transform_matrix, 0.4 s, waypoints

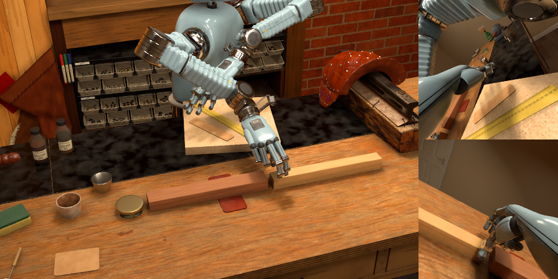R 529 -474 985, 28 0 -96, 67 -71 20, 59, tips 16 51 128, 26 126 128, 7 127 128, -10 63 71, -20 61 63. L 214 -278 1018, 6 -6 -100, 30 95 -4, 56, tips 70 -127 75, 36 -193 104, 6 -207 108, -24 -194 105, -54 -165 89. Camera 1021 -1710 1927, -42 73 -54, 87 48 -3
right matrix: 0.682 0.675 0.283 0.529 0.704 -0.710 -0.003 -0.474 0.199 0.201 -0.959 0.985; gripper: 0.059; thumb: 0.016 0.051 0.128; index: 0.026 0.126 0.128; middle: 0.007 0.127 0.128; ring: -0.010 0.063 0.071; little: -0.020 0.061 0.063
left matrix: -0.953 0.297 0.055 0.214 0.294 0.954 -0.055 -0.278 -0.069 -0.036 -0.997 1.018; gripper: 0.056; thumb: 0.070 -0.127 0.075; index: 0.036 -0.193 0.104; middle: 0.006 -0.207 0.108; ring: -0.024 -0.194 0.105; little: -0.054 -0.165 0.089

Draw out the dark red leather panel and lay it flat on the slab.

right matrix: 0.685 0.674 0.276 0.484 0.706 -0.708 -0.023 -0.514 0.180 0.210 -0.961 1.017; gripper: 0.075; thumb: 0.016 0.043 0.128; index: 0.026 0.134 0.128; middle: 0.007 0.135 0.128; ring: -0.010 0.063 0.072
left matrix: -0.953 0.297 0.056 0.214 0.294 0.954 -0.055 -0.278 -0.070 -0.036 -0.997 1.018; gripper: 0.042; index: 0.034 -0.179 0.116; middle: 0.006 -0.190 0.124; ring: -0.023 -0.179 0.118; little: -0.049 -0.152 0.102
